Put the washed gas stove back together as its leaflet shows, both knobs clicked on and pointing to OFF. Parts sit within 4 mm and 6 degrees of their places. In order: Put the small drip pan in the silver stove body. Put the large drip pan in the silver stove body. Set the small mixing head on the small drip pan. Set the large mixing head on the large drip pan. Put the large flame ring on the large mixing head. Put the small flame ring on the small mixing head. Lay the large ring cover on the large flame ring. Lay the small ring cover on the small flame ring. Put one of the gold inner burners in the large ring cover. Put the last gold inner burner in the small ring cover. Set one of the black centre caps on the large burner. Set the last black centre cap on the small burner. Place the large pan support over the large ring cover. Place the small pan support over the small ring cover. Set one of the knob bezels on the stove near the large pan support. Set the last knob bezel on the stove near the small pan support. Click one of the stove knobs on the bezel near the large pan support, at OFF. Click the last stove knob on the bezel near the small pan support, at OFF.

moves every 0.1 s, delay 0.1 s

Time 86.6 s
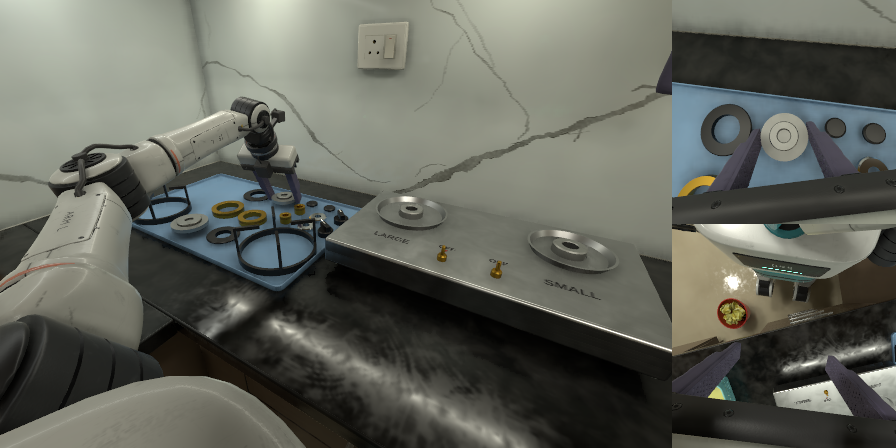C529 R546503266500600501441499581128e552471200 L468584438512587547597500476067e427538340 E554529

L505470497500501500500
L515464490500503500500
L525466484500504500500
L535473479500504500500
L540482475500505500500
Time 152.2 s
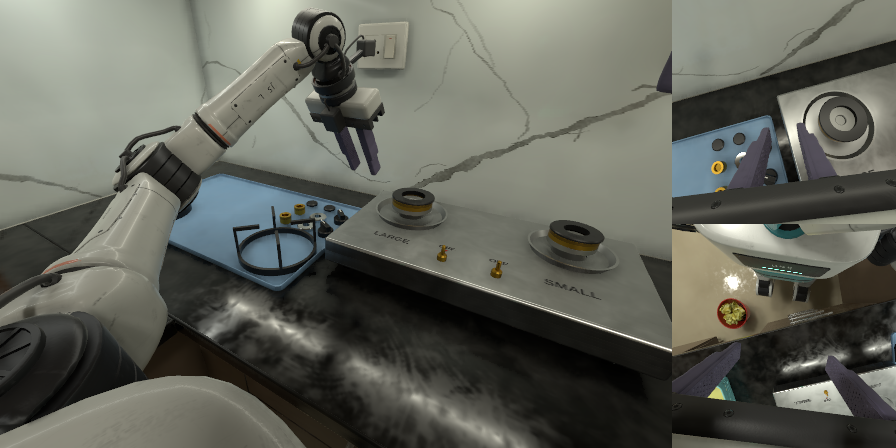C529 R546503266499600501441499581128e552472200 L513551405532586540578500438039e440537345 E554529

L454505526499497501500
L454509526500497501500
L456515525500497501500
L460522523499497501500
L467532519
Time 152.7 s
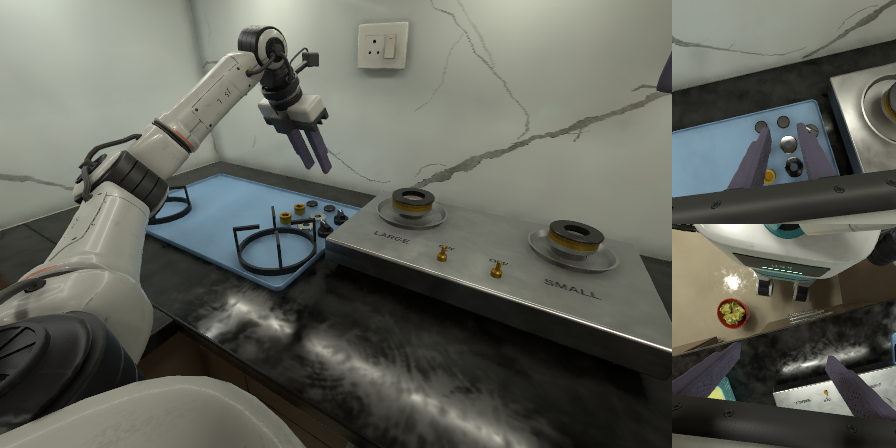C529 R546503266500600501441499581128e552472200 L489558418529587540582500442039e431539342 E554529

L474539515500498501500
L484538508
L493532503500499500500
L498519501500499500500
hold
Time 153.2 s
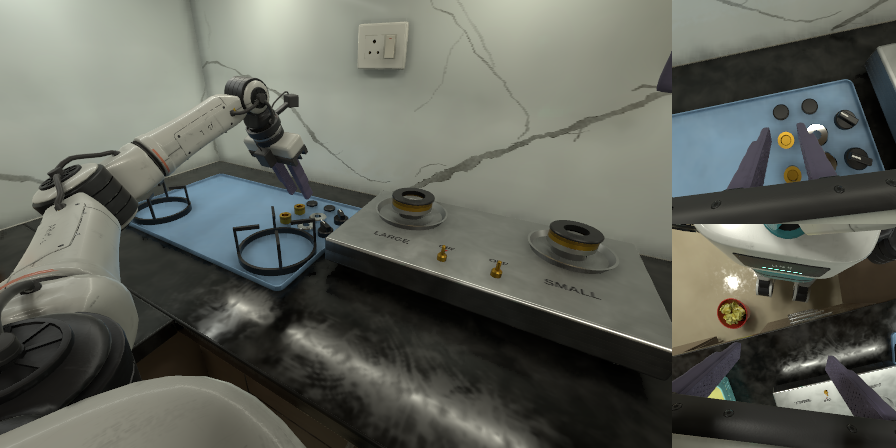C529 R546503266500600501441499581128e552471200 L481575423527588540583500444039e423541337 E554529

L500500500
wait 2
L499502500
L499505500
L500511501
L500514501
